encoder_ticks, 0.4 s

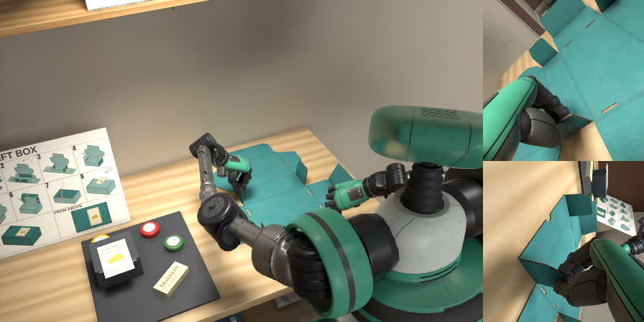R joints 32 64 -54 134 40 -40 -33, 408 -93 921, 65 -2 -76, 2 100 -1, 0, tips 15 41 124, 21 54 125, 4 53 126, -12 46 120, -28 50 109. L joints 74 21 -62 41 98 -78 -81, 615 128 917, 5 0 -100, 3 100 0, 0, tips 15 -39 124, 20 -51 126, 4 -51 126, -12 -51 122, -28 -49 109. Torso joints 298. Base. Camera -448 554 1912, 73 -30 -61, -41 -91 -4
2409,2773,1429,3578,2499,1589,1674,0,15,41,124,21,54,125,4,53,126,-12,46,120,-28,50,109,2889,2284,1339,2519,3168,1165,1130,0,15,-39,124,20,-51,126,4,-51,126,-12,-51,122,-28,-49,109,298,0,0,2048

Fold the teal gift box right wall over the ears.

2458,2746,1416,3528,2621,1548,1635,0,19,72,109,20,38,117,5,42,120,-12,47,121,-28,50,109,2886,2262,1341,2472,3167,1170,1104,0,19,-71,108,19,-34,118,4,-43,121,-11,-45,119,-28,-49,109,298,0,0,2048
